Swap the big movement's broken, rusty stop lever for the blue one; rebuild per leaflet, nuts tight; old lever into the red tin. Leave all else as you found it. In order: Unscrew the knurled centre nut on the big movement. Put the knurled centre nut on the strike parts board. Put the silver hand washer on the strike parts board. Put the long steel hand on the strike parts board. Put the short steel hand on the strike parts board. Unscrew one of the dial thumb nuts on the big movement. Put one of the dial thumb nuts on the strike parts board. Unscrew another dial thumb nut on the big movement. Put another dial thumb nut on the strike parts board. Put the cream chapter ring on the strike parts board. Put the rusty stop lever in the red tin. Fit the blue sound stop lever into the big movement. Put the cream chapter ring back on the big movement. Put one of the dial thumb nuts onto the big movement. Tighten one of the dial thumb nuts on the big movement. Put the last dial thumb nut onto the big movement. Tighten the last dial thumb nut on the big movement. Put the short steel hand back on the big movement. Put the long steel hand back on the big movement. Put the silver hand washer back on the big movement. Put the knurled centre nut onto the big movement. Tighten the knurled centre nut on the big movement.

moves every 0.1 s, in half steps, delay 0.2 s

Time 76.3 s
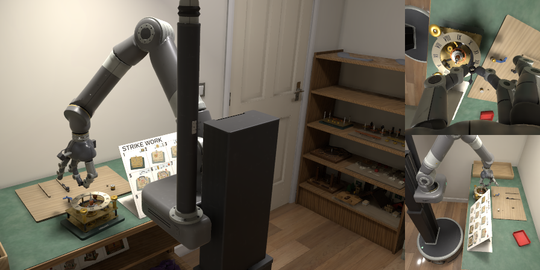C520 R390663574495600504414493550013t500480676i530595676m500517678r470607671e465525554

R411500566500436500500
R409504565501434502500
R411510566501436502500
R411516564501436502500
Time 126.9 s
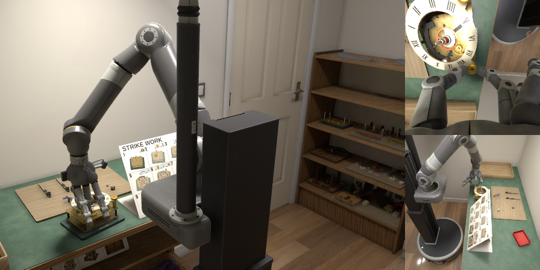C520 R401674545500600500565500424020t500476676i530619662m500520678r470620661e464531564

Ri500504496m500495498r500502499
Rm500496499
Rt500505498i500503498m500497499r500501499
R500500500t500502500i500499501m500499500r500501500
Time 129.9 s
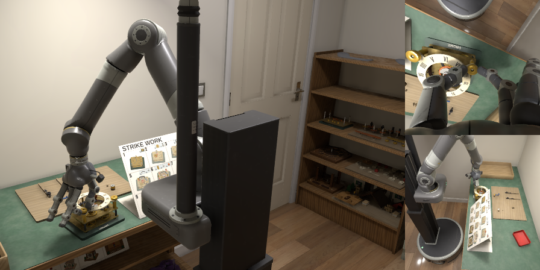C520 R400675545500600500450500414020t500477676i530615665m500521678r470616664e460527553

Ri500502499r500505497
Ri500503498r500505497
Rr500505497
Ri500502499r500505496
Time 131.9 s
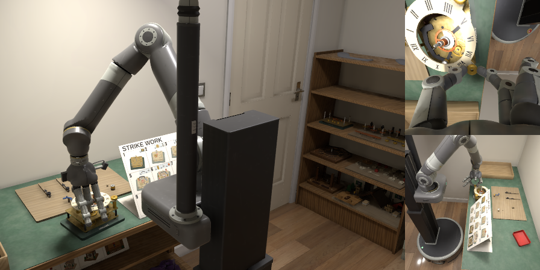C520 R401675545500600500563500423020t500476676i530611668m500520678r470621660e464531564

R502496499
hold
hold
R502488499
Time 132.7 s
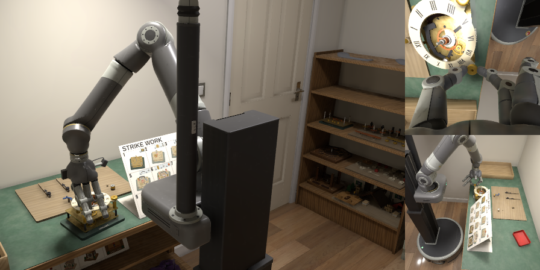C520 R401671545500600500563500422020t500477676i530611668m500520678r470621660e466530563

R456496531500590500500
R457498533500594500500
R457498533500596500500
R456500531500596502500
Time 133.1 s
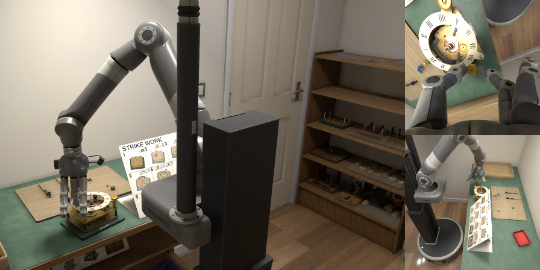C520 R393668550500600500511500401020t500477676i530611668m500520678r470621660e463530560

R456500531500594502500
R455500533500594500500
R455500533500594500500
R456502531502594500500e471518493
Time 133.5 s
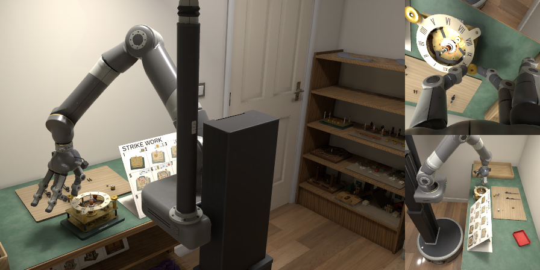C520 R383668557500600499441499420020t500477676i530611668m500520678r470621660e456532558

R456504531501594502500e469520493
R457510533500596502500
R458514531500596502500
R456524531501594502500
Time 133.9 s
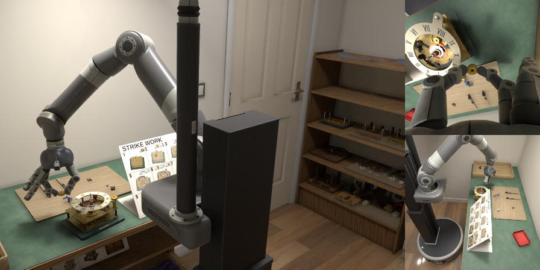C520 R373669564500600500402500481020t500477676i530611668m500520678r470621660e449536556

R456534531502592500500
R461552526502580500500
R470568522501566502500
R482568514501540502500
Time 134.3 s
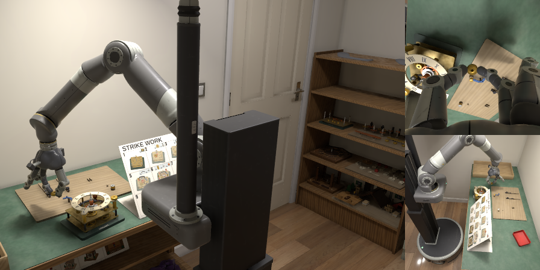C520 R364674571500600500414500552020t500477676i530611668m500520678r470621660e439544553

R492558506501516502500
R500534502
hold
hold
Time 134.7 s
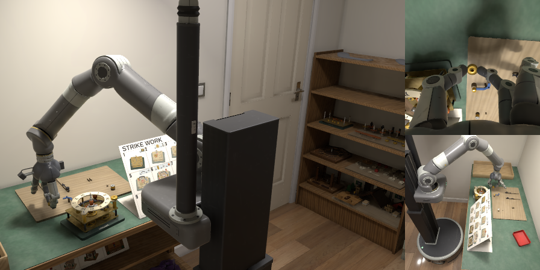C520 R359688575500600501437500577020t500477676i530611668m500520678r470621660e431555553

hold
hold
R500516498
R500530498
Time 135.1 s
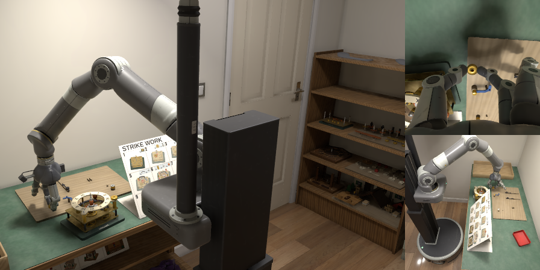C520 R359690575500600501436499577020t500477676i530611668m500520678r470621660e430555553

R500534498
R500524500
R500512500
R500502500500500502500
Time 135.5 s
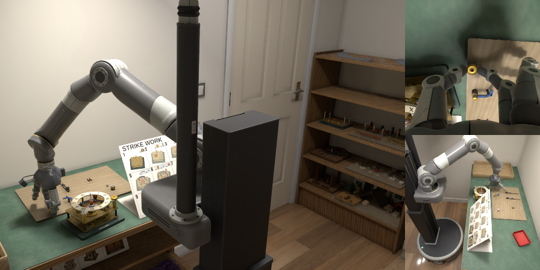C520 R359695575500600501436499577020t500477676i530611668m500520678r470621660e429558553

hold
hold
R500500500t500506498i500501499m500492497r500503497
Rt500502499i500501500m500497499r500501499
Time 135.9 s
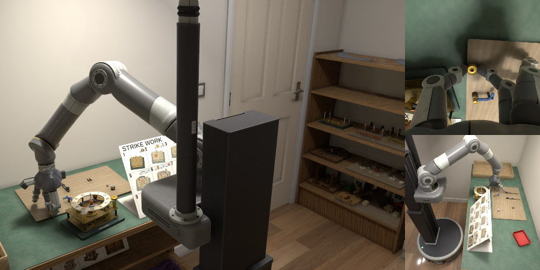C520 R359696575499600501436499577020t500477676i530611668m500520678r470621660e428559554

Rt500499500i500501500m500501500r500499501
Rt500498500m500502500
Rt500497500m500503500r500499501
Rt500496500m500504500
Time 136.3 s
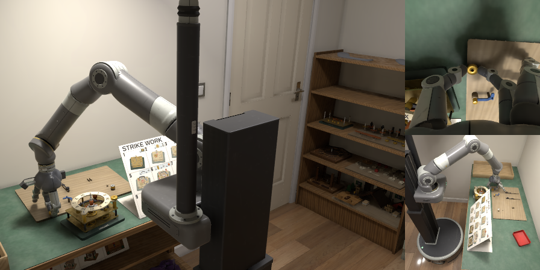C520 R359697575499600501436499577023t500476676i530611668m500522678r470622659e428559554

Rt500495500i500507495m500505500r500501499
Ri500507495r500502498
Rr500503498
Ri500506495
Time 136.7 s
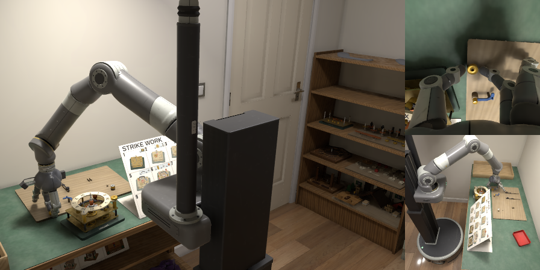C520 R359697575499600501436499577032t500471676i530613667m500526678r470622659e428559554

Ri500506495
Ri500507494
Ri500505495
Ri500503497
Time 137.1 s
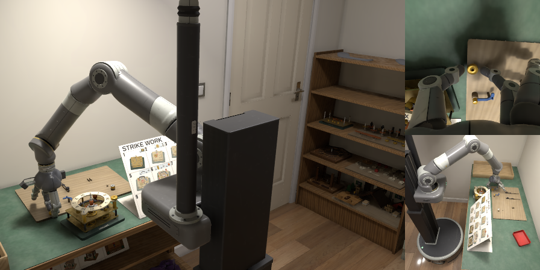C520 R359697574499600501436499577035t500470676i530620661m500528678r470624657e428559554

hold
R500496500
R500482500
R502464500
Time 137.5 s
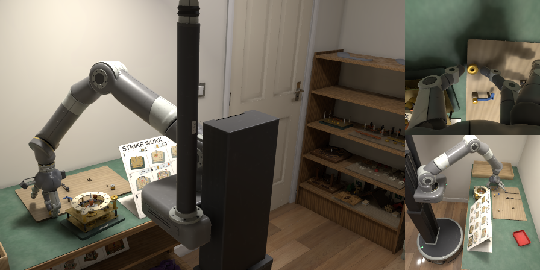C520 R359696574499600501436499577035t500470676i530624657m500528678r470624657e428559554

R502452500
R504444499
R513430499499502498500
R523418499499504498500
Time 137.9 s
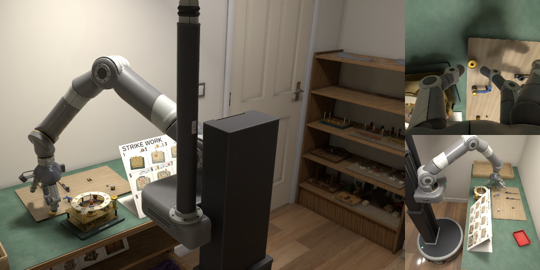C520 R359688575499600501436498577035t500470676i530624657m500528678r470624657e431555553

R548418497500506500500
R571426496500510500500
R589442496499512498500
R602462495499514498500
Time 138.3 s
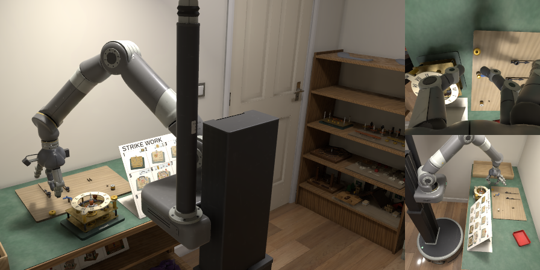C520 R367671574498600501439498579035t500470676i530624657m500528678r470624657e440542550

R608482494499516498500
R610492493499514498500
R610498493499514498500
R609500492499516498500
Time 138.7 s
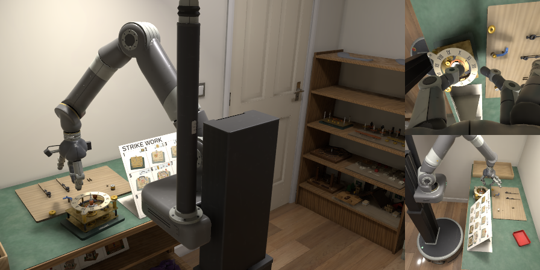C520 R389664572499600501448499586035t500470676i530624657m500528678r470624657e455527546

R604500493499514498500
R594502495499512498500
R575512497499510498500
R552522498499506498500
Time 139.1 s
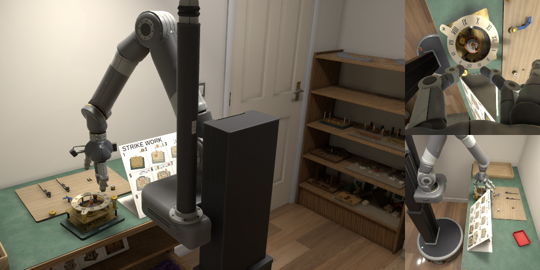C520 R413663571499600500458499591035t500470676i530624657m500528678r470624657e468519541

R525516498500504498500
R509506498
hold
hold
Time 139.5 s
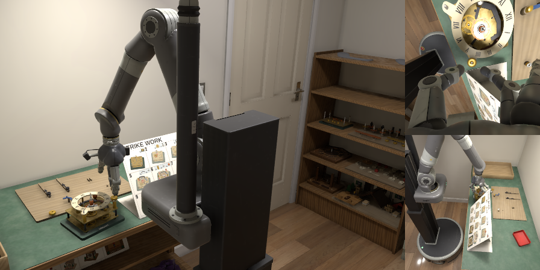C520 R422667570500600500462500593035t500470676i530624657m500528678r470624657e473517541

R498510501
R498522500
R498528500
R500526500
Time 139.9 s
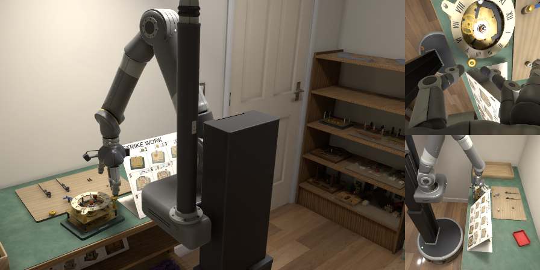C520 R422668570500600500462500592035t500470676i530624657m500528678r470624657e472518541

R500524500
R500520500
R500512500
hold
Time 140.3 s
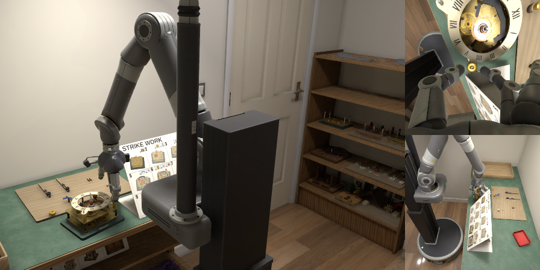C520 R422674570500600500462500592035t500470676i530624657m500528678r470624657e467520544

hold
Rt500505500m500496500
Rt500506500
Rm500495500
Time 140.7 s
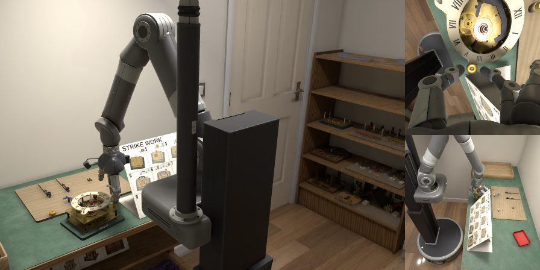C520 R422675570500600500462500592035t500470676i530624657m500528678r470624657e466521544

Rt500506500m500495500
Rt500506500m500495500
Rt500500499m500495500
Rt500502499m500499500
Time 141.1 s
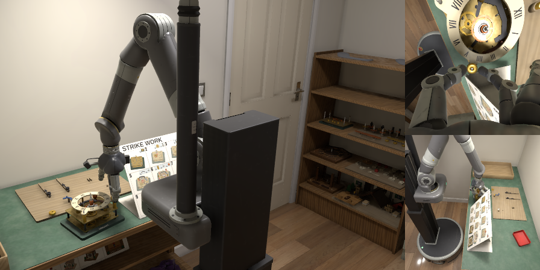C520 R422675570500600500462500592023t500476676i530624657m500522678r470624657e466521544

Rt500505498i500498502m500495498r500498502
Rt500509497i500493506m500491496r500493506
hold
Ri500492506m500491497r500492506
Ri500492506r500492506
